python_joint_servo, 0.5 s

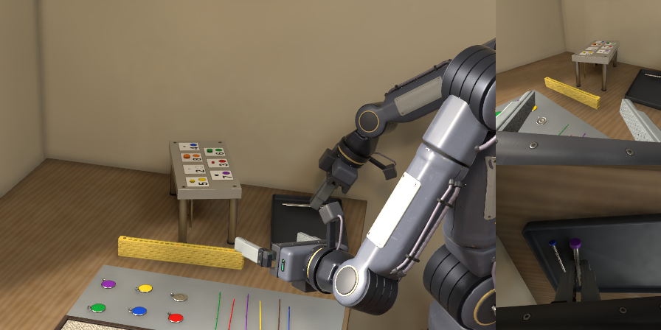R joints -50 44 -33 96 17 26 147, 535 24 30, 40 24 -89, -67 73 -10, 5. L joints 70 -7 -7 141 84 76 19, 316 375 140, 97 -17 -17, -20 -97 -15, 110. Torso joints 374. Camera -488 1219 760, 66 -64 -39, -68 -73 6
right.servo_j([-0.874, 0.767, -0.578, 1.683, 0.291, 0.459, 2.559])
right.gripper.move(0.005)
left.servo_j([1.226, -0.131, -0.126, 2.453, 1.475, 1.329, 0.335])
left.gripper.move(0.110)
torso.move(0.374)

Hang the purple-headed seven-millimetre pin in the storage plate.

right.servo_j([-1.032, 0.718, -0.646, 1.563, 0.083, 0.599, 2.514])
right.gripper.move(0.000)
left.servo_j([1.225, -0.133, -0.125, 2.453, 1.474, 1.329, 0.338])
